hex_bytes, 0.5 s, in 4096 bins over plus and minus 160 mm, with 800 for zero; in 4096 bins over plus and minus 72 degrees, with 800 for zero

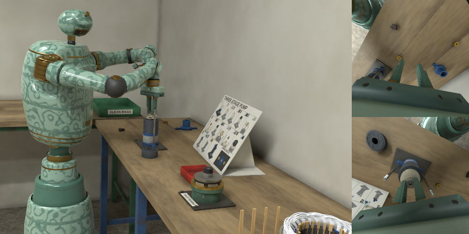R -97 386 1971, 0 100 0, -81 0 58, 19. L -139 339 2253, 0 100 0, 68 0 74, 34. Base. Camera 1412, 1 20 98, 100 -5 0

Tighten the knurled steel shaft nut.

8007F7803803808EA3FFF800800800800800800B0E800800800
